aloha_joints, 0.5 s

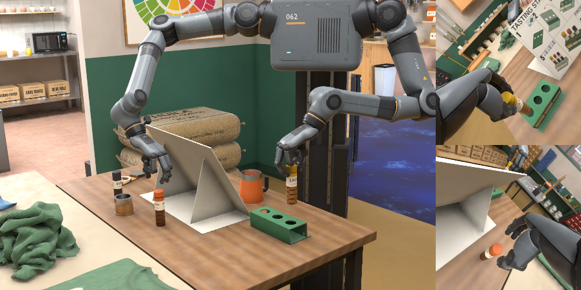R joints 24 86 -57 90 133 -45 -90, 430 -428 964, 0 -1 -100, 34 94 -1, 54, tips 17 12 124, 27 82 125, 6 82 124, -13 40 67. L joints 7 28 -51 121 20 -65 5, 405 -14 1007, 0 1 -100, -57 82 1, 21, tips 16 -27 123, 25 -65 125, 6 -64 124, -13 -42 57. Torso joints 874. Base. Camera 1749 239 1459, -91 -32 -26, -32 95 -3
[0.127, 0.489, -0.891, 2.113, 0.348, -1.141, 0.091, 0.22, 0.016, -0.027, 0.123, 0.025, -0.065, 0.125, 0.006, -0.064, 0.124, -0.013, -0.042, 0.057, 0.412, 1.496, -0.991, 1.573, 2.317, -0.791, -1.572, 0.56, 0.017, 0.012, 0.124, 0.027, 0.082, 0.125, 0.006, 0.082, 0.124, -0.013, 0.040, 0.067, 0.874, 0.000, 0.000, 0.000]

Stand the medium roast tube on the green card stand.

[0.110, 0.465, -0.908, 1.991, 0.310, -1.027, 0.084, 0.07, 0.020, -0.053, 0.115, 0.024, -0.049, 0.120, 0.006, -0.052, 0.119, -0.013, -0.041, 0.057, 0.413, 1.494, -0.991, 1.569, 2.318, -0.793, -1.573, 0.57, 0.017, 0.011, 0.123, 0.027, 0.082, 0.125, 0.006, 0.082, 0.124, -0.013, 0.040, 0.067, 0.874, 0.000, 0.000, 0.000]
